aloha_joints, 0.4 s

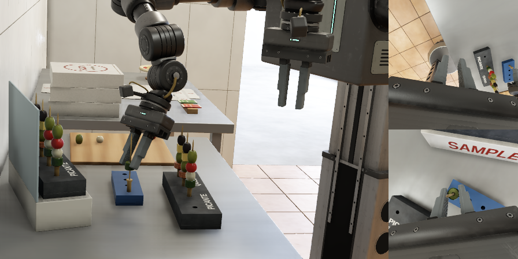R joints 87 13 -115 104 -53 -36 -26, 552 -56 93, 47 17 -87, 34 -94 0, 21. L joints 131 43 -127 129 -66 19 -154, 421 300 299, 0 0 -100, 57 -82 0, 20. Torso joints 841. Camera 1108 1099 490, -51 -83 -24, -86 51 7
[2.294, 0.743, -2.211, 2.258, -1.157, 0.325, -2.691, 0.18, 1.525, 0.232, -2.001, 1.808, -0.933, -0.627, -0.448, 0.19, 0.841]

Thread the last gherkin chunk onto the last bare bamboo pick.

[2.294, 0.744, -2.211, 2.259, -1.156, 0.325, -2.690, 0.18, 1.476, 0.231, -2.018, 1.769, -0.877, -0.655, -0.506, 0.17, 0.842]
